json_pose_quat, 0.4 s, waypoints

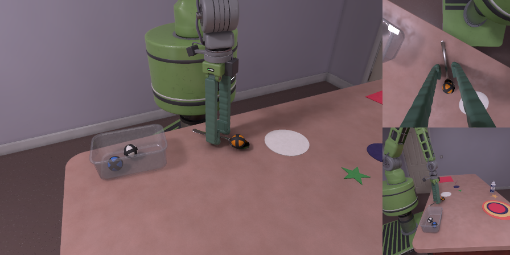R 358 -231 29, -1 0 -100, -15 99 0, 35. Camera 758 -718 480, -60 57 -57, 72 69 -6
{"arm": {"position": [0.358, -0.231, 0.029], "rotation": [0.003, 0.073, -0.997, -0.001], "gripper": 0.035}}

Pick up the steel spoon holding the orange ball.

{"arm": {"position": [0.358, -0.232, 0.022], "rotation": [0.002, 0.073, -0.997, 0.000], "gripper": 0.000}}
